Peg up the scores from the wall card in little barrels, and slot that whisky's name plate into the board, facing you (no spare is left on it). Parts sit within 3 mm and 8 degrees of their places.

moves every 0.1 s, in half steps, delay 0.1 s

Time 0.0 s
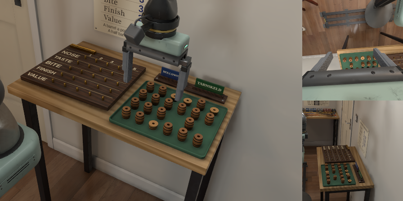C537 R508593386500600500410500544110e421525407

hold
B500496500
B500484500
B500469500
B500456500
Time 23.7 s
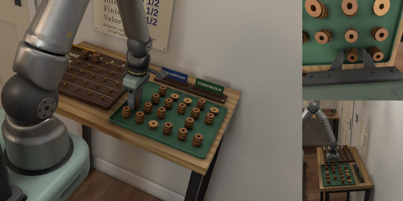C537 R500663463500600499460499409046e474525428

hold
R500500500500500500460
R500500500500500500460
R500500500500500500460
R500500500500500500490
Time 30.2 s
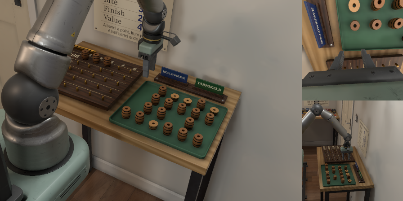C537 R513649492500600500460500409046e476530435

R549524467e529512495
R530522478
R515514491
hold
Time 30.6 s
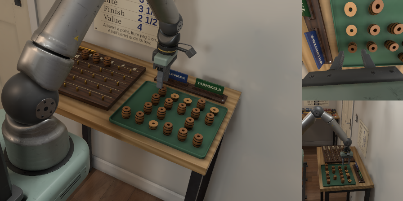C537 R524654484500600500460500408046e483532434

R500500500
hold
R500502500
R499518502
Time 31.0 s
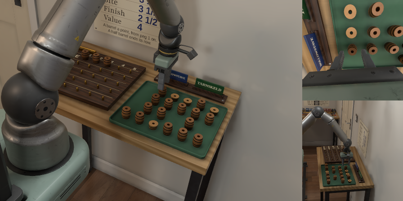C537 R525655484500600500460500409046e483533434

R499532502
R499536502
R500532500
R500522500
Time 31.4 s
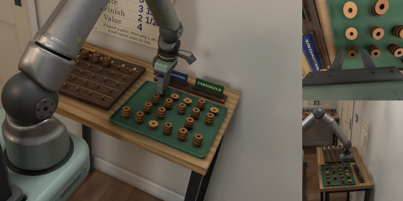C537 R524660484500600500460500409046e485536436

R502512501
hold
R500502500
hold
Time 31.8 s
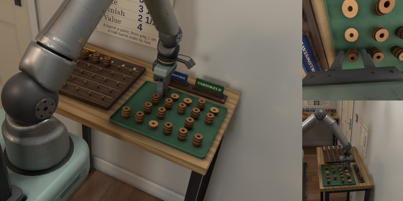C537 R524664484500600500460500409046e486537438

hold
R500500500500500500460
R500500500500500500460
R500500500500500500469
hold
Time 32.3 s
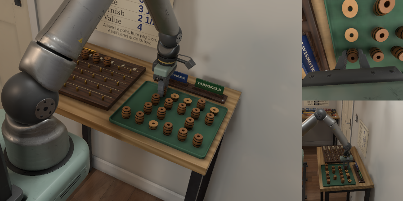C537 R524664484500600500460500409029e486537438

R500490500
R500476500
R497458500
R494444505
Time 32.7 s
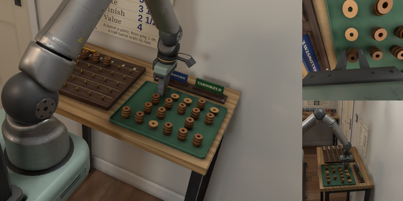C537 R524661484500600500460500409028e485536437

R479438517
R460444532
R442458546
R429474556
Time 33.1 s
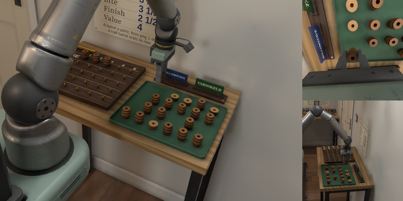C537 R521650487500600500460500409028e479530433

R423488559
R422496561
R421502563
R421504563
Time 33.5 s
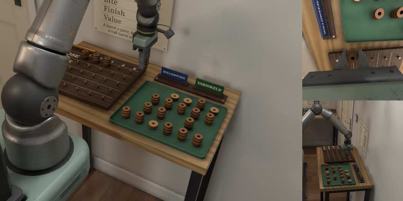C537 R503645501500600500460500409028e471530438

R426506559e466514534
R434510552e469516534
R447512542e478516528
R464512527e487512520
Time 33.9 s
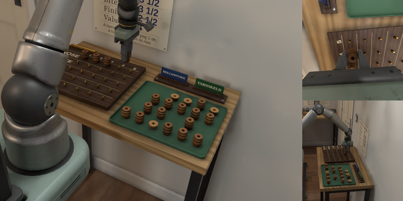C537 R489646512500600500460500408028e464533445

R479508514502500501500e493508512
R492504507
hold
hold
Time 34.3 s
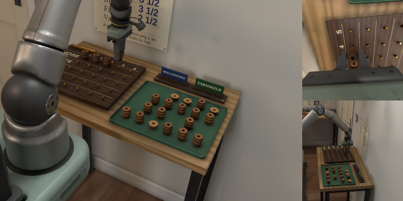C537 R481648517500600500460500409028e462535448

hold
R500516500
R500530500
R500534500
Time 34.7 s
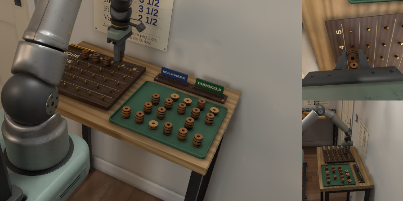C537 R481651517500600500460500409028e462535449

R501528498
R501526498
R500522500
R500518500
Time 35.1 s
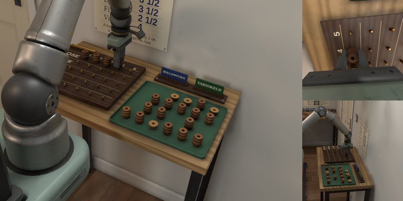C537 R482657517500600500460500409028e464538451

R500514500
hold
hold
R500500500
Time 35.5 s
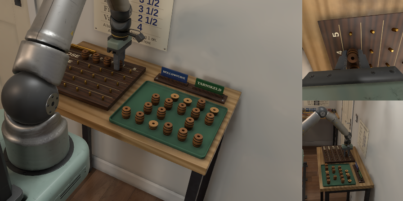C537 R482659517500600500460500409028e464540453

hold
R500500500500500500512
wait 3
R500498500
R500488500
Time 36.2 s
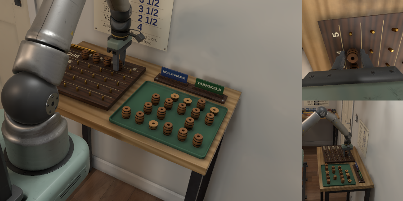C537 R482659517500600500460500409040e464540453

R500474500
R502460497
R507456491500500500506
R523464470
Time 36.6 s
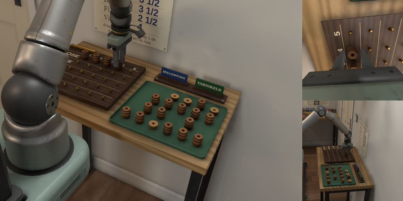C537 R482654517500600500460500409040e463537450

R542476446
R556486427
R562494417
R566498412
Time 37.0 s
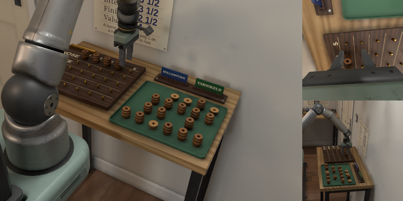C537 R488648509500600501460501409046e466531442

R568500413
R568504413
R566510415
R560518423
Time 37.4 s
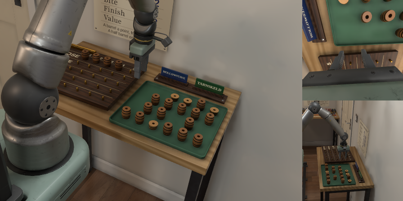C537 R505648487500600501460501409046e472526431

R553524432
R538526451e519506495
R523522467
R511512486498500499500
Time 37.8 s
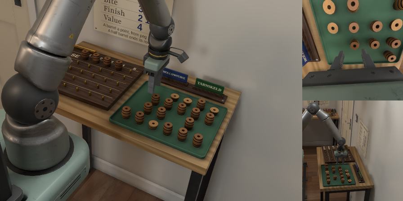C537 R516652474500600501459501409046e478526427

hold
R500500500
hold
R500502500
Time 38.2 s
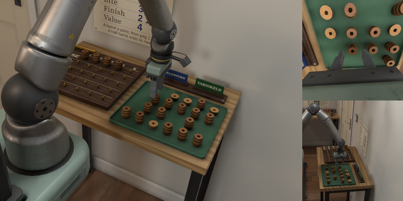C537 R518655471500600500460500409046e479527427

R500518500
R500532500
R500538500
R500532500
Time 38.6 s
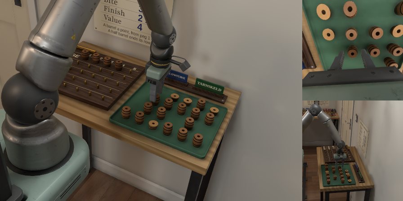C537 R518659471500600500459500409046e481528429

R500522500
R500512500
hold
R500502500
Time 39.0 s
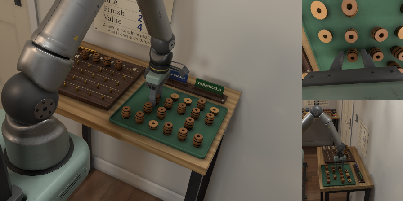C537 R518664471500600500459500409046e483531431

hold
hold
R500500500500500500460
R500500500500500500460
R500500500500500500460
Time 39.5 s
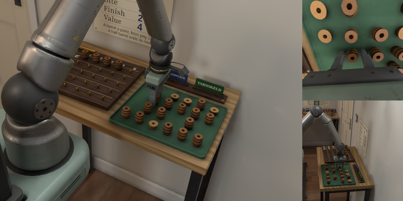C537 R518664471500600500459500409044e483531431

R500500500500500500490
R500490500500500500490
R500476500500500500490
R496458502
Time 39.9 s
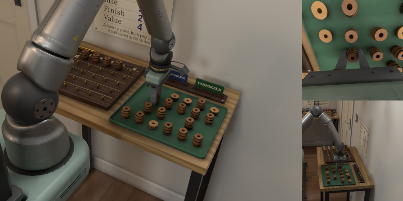C537 R518662471500600500459500409028e483531431

R494444505
R478440516
R457444530
R434456542
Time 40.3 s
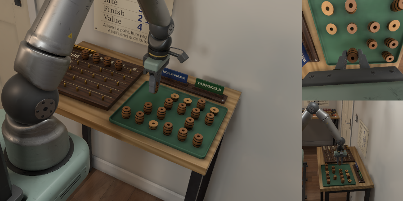C537 R514650473500600500459500409028e477525426

R421474553
R415488558
R411496560
R412500558
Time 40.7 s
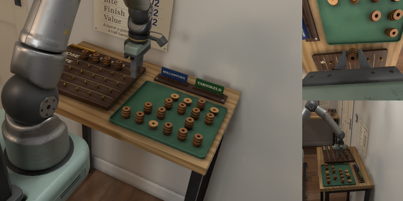C537 R497645485500600500459500409028e468522427

R412500558
R412500558
R412500558
R413500559e463514535
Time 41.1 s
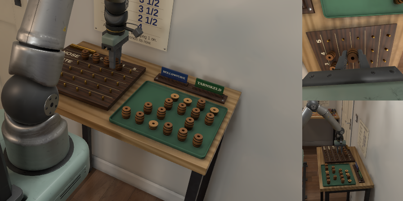C537 R479645496500600500459500409028e461524433

R413500559e462516536
R412502558e465518536
R413504556e466522537
R417508555e467524535
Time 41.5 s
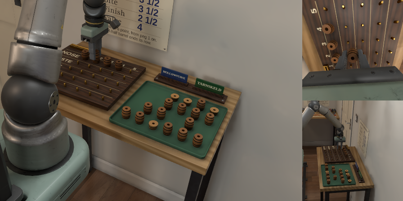C537 R457645510500600500459500409028e453527441

R425510551e470526535
R441512540e474522530
R459512526
R476508514
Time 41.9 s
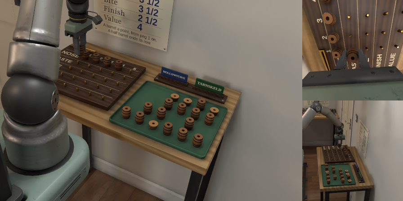C537 R442648520500600500460500409028e446533448

hold
R499500502
hold
hold
R501516498
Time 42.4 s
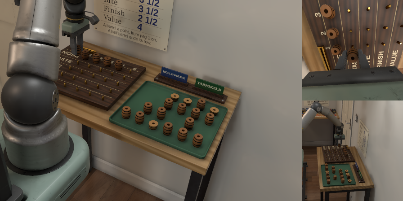C537 R440648521500600500459500409028e444534450

R501530498
R502534501
R500528500
R500524500
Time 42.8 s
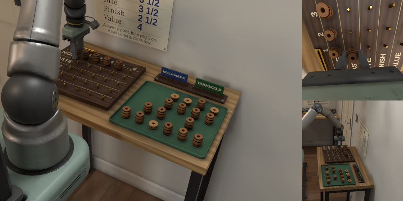C537 R441654521500600500460500409028e444536452

R500522500
R500518500
R500514500
hold
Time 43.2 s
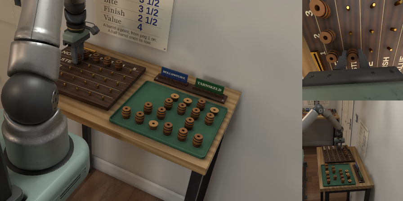C537 R441658521500600500459500409028e444538455

hold
hold
R500500500500500500512
hold
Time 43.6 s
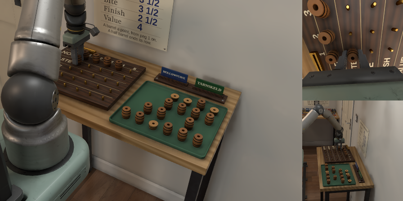C537 R441659521500600500459500409028e444539455

hold
hold
R500494500
R500482500
R501468498
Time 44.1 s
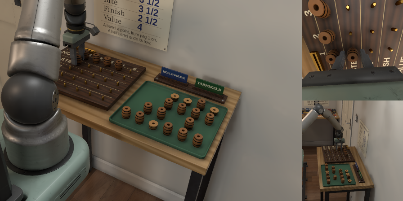C537 R441658521500600500459500409040e444539455

R504456495
R514456483500500500506
R529470459
R545484439
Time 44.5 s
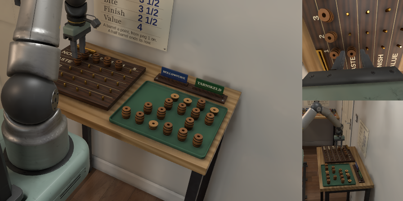C537 R442650520500600500459500409040e445534450

R555490426
R559496417
R561498415
R559500417
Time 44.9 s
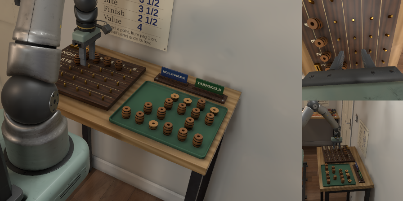C537 R455648502500600500460500409046e450526439

R559500417
R561500418
R561500418
R559500417
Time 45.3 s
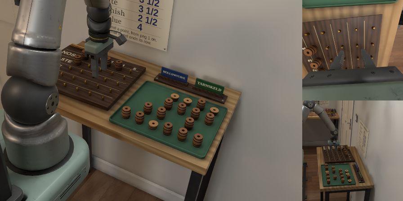C537 R468648483500600501459500409046e455520428

R559500417
R561502418
R561508418
R557514420
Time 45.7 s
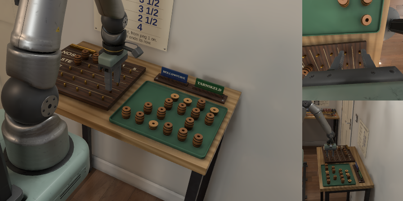C537 R482648465500600500460500409046e459516418

R551520428
R541524444e520504498
R529524462e517508508
R514518478
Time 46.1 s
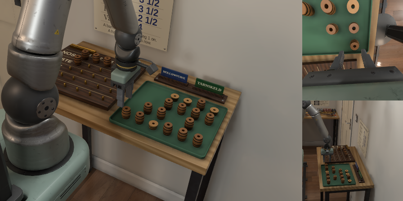C537 R492653451500600500460500409046e464516414

R506508492
hold
hold
hold
hold
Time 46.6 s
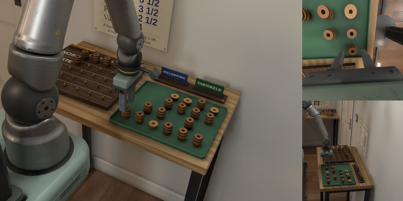C537 R493655449500600500460500409046e466517415

R500516500
R500534500
R502538501
R500534500
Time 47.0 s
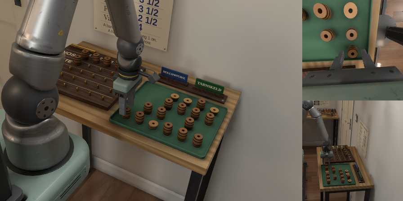C537 R494659449500600500460500409046e468519418

R498522499
R500512500
hold
hold
